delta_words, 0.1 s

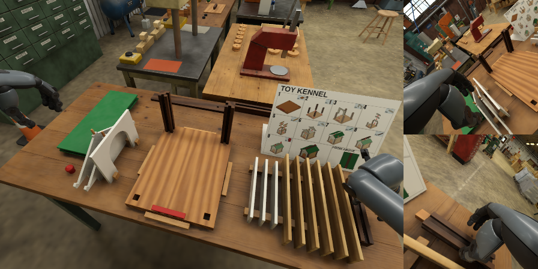R 544 633 248, -10 99 3, 95 10 -30, 50, tips 17 13 124, 27 80 125, 6 80 124, -16 80 121. L -384 318 348, 0 100 0, -42 0 -91, 48, tips 17 -14 123, 26 -79 125, 6 -79 124, -15 -79 121. Base. Head 0 49. Camera 700, 0 75 66, 100 0 0

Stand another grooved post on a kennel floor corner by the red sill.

R left 1 down 8 away 1 tipaway 0 open 1t500500500i500499500m500500500r500500500 L right 0 close 1t500500500i500499499m500499499r500500500 B500500500
